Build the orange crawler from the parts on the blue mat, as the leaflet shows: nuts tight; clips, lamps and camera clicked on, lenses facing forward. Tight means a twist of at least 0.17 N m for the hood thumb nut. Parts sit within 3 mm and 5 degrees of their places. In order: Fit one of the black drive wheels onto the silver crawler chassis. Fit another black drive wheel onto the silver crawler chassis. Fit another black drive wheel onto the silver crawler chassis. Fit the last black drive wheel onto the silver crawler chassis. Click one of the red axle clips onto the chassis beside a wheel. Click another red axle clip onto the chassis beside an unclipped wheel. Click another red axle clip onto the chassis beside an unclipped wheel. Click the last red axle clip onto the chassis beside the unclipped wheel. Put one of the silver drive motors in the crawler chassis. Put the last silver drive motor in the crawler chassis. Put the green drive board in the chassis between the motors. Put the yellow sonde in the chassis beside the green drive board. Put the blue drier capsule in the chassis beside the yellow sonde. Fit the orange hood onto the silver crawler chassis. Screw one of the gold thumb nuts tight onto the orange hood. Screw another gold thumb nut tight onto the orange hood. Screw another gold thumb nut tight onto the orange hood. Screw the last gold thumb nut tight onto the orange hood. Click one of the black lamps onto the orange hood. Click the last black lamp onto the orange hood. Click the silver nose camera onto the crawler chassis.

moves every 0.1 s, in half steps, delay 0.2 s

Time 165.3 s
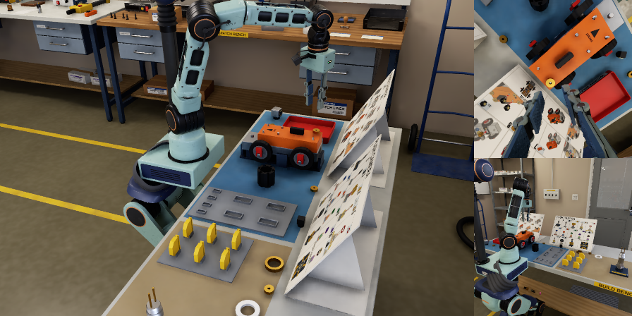C531 R562651593504600508429497570035e473577570

R490478496503460492500
R490478496503458490500
R490478496502456488500
R488480496502454488500e475496503
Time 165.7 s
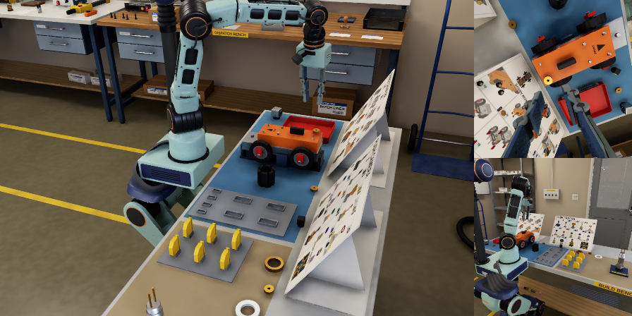C531 R560645591508599513410501544035e466576570

R488480496502452488500e476496505
R488480496499450487500e477496507
R488480498497448486500e478494509
R489482500497446486500e479494513
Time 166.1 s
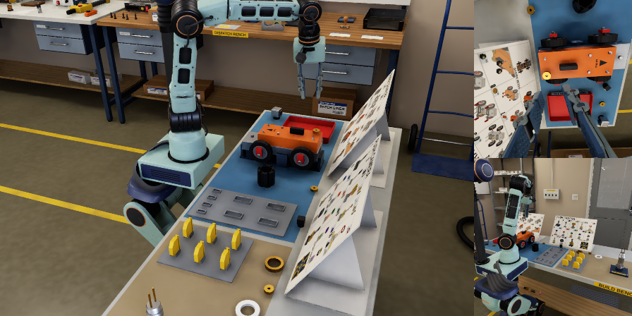C531 R557641591512598517401510510035e461575571

R489484500497446486500e480496514
R489486500496444484500e481496516
R490488502494442485500e481496518
R491490504494442485500e487496520
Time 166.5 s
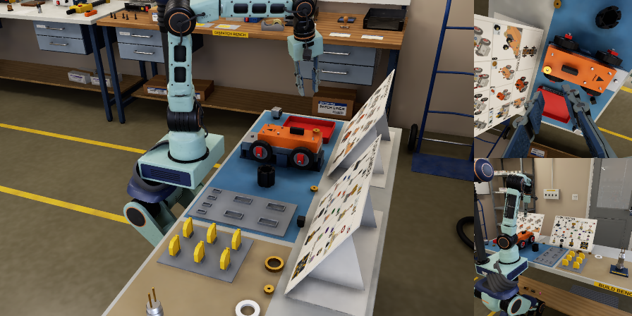C531 R555637590515597520407521470035e456574574

R493492503494442485500e488496524
R494494500492440484500e491496525
R495498504492440484500e492496524
R495502504492440486500e496496523
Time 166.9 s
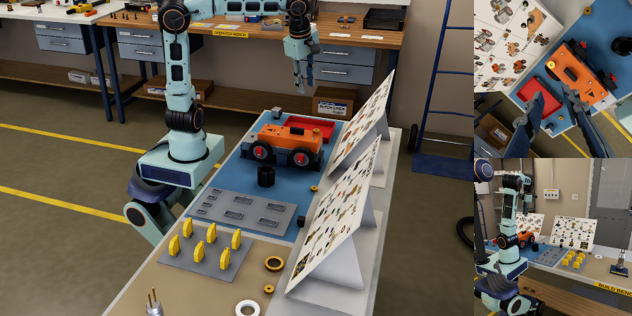C531 R553635591518596522432528433035e453573578

R499504503492440486500e501496523
R501504502492440486500e503498523
R501506502492440484500e502498521
R501510502493440483500
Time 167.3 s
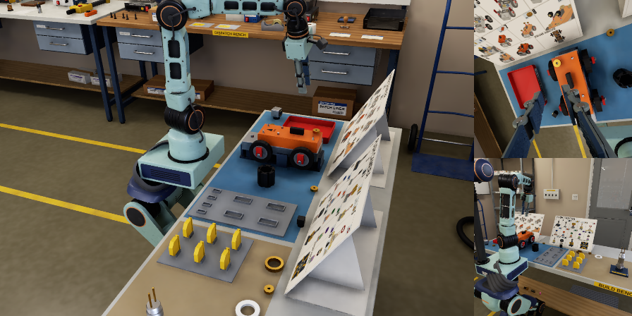C531 R553635591518595524472529408035e452572583

R503512501494440485500e509500518
R504514500494440485500e512500519
R506516498493442483500e512500515
R504516499495444483500e511500511
